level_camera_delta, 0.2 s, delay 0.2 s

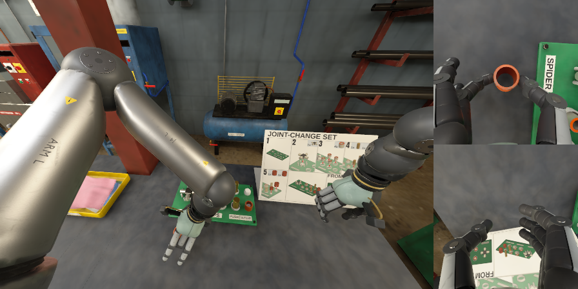R 356 429 220, 0 100 0, -97 0 23, 42, tips 0 -30 145, 23 29 147, 0 29 146, -23 29 147. L -121 531 209, -43 90 2, 11 3 99, 33, tips 0 27 144, 23 -78 145, 0 -24 146, -23 -78 145. Base. Head 6 37. Camera 560, 0 61 79, 100 0 0

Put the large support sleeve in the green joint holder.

R500500500500500500501t500500500i500500500m500500500r500500500 L501503499503501526485t500485495i500500500m500522493r500500500 B500500500
